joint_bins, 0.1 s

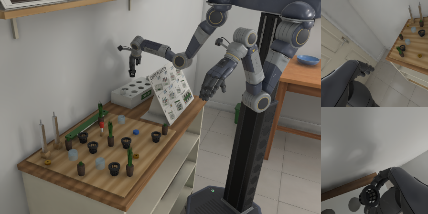R joints 54 35 13 61 -36 -72 54, 271 -714 178, 0 0 -100, -42 -91 0, 44, tips 15 16 124, 24 75 125, 6 75 125, -10 43 56, -22 41 51. L joints -13 26 1 126 -8 -115 5, 429 145 384, 0 0 -100, -100 0 0, 96, tips 15 12 123, 21 -106 124, 4 -106 125, -13 -107 122, -28 -104 102. Torso joints 835. Base. Camera 1225 860 835, -54 -71 -45, -81 58 5

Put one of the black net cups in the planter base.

134 130 131 119 124 132 134 77 128 128 128 128 128 128 128 128 128 128 128 128 128 128 128 128 128 128 128 128 128 128 255 128 128 128 128 128 128 128 128 128 128 128 128 128 128 128 128 128 128 128
